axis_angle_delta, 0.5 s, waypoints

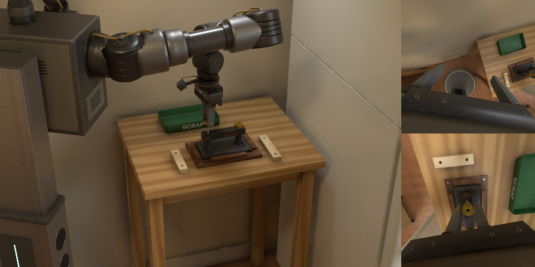R 389 -405 928, 1 1 -100, 79 61 1, 27. L 336 19 1171, 34 0 -94, 1 -100 0, 110. Base. Camera -1361 -798 1930, 84 20 -51, 23 -97 -1

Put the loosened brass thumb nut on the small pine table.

right position: 8.2 2.1 0.9; rotation: 0.00 0.01 -1.00 51.0; gripper: 2.1
left position: 0.0 0.0 0.0
base: 0.0 0.0 0.0
